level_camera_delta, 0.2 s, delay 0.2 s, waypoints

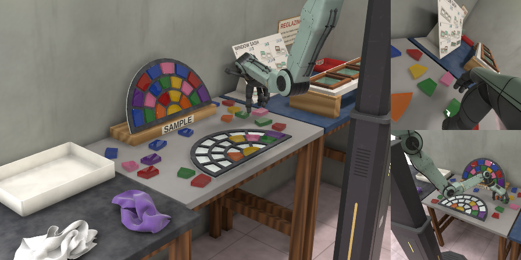R 274 847 2304, 0 100 1, 63 -1 78, 81, tips 19 6 149, 31 106 150, 8 106 150, -13 49 80. Base. Camera 927, 0 39 92, 100 -1 0

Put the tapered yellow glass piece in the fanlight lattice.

R499500501500500500501t500500500i500500500m500500500r500500500 B601500499
